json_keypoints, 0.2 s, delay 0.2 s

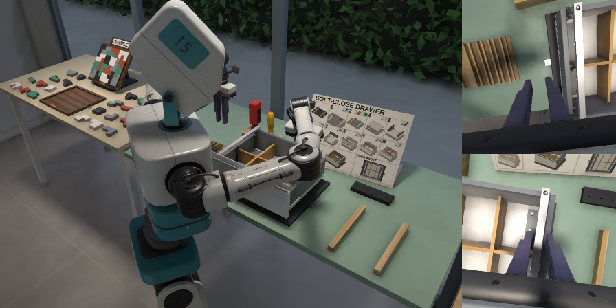R 559 39 165, 27 14 -95, 51 -86 1, 24. L 331 359 218, 0 0 -100, 50 -87 0, 24. Base. Camera -115 -1039 1027, 27 79 -56, 94 -35 -4
{"right": {"points": [527.0, 21.9, 279.1, 547.8, 58.1, 164.5, 570.3, 20.0, 165.1]}, "left": {"points": [331.8, 359.6, 337.7, 342.5, 340.3, 217.6, 320.4, 378.6, 217.7]}, "base": [0.0, 0.0, 0.000]}

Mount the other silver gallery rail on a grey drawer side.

{"right": {"points": [506.9, -23.3, 323.7, 520.4, 12.2, 207.7, 547.2, -23.1, 208.5]}, "left": {"points": [331.7, 359.3, 384.4, 354.0, 319.9, 264.5, 309.0, 398.1, 264.4]}, "base": [0.0, 0.1, 0.000]}
